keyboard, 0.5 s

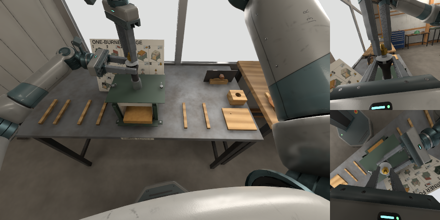R -136 282 476, -1 100 1, -70 -1 72, 36. L -129 332 477, 99 14 -2, -2 0 -100, 51. Base. Camera 1348, 0 80 60, 100 0 0

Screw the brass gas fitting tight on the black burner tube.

R> w1 q61 L> x10
